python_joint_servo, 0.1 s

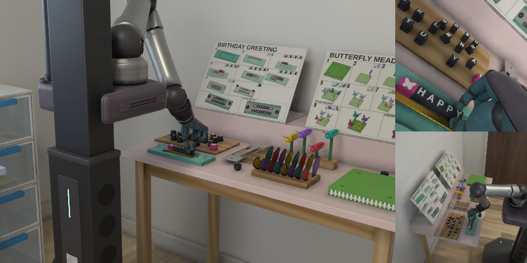R joints -33 73 -29 130 -11 -54 42, 404 14 29, -1 1 -100, 100 -1 -1, 4, tips 15 33 124, 16 58 125, 6 46 63, -10 43 56, -22 42 51. Torso joints 770. Base. Camera -1005 -1055 589, 77 57 -27, 60 -80 2
arm.servo_j([-0.582, 1.267, -0.499, 2.263, -0.185, -0.942, 0.730])
arm.gripper.move(0.004)
arm.move_thumb(0.015, 0.033, 0.124)
arm.move_index(0.016, 0.058, 0.125)
arm.move_middle(0.006, 0.046, 0.063)
arm.move_ring(-0.010, 0.043, 0.056)
arm.move_little(-0.022, 0.042, 0.051)
torso.move(0.770)
base.move(0.000, 0.000, 0.000)

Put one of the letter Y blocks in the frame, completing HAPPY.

arm.servo_j([-0.590, 1.271, -0.500, 2.270, -0.179, -0.951, 0.733])
arm.gripper.move(0.009)
arm.move_thumb(0.015, 0.029, 0.124)
arm.move_index(0.015, 0.062, 0.125)
arm.move_middle(0.006, 0.045, 0.063)
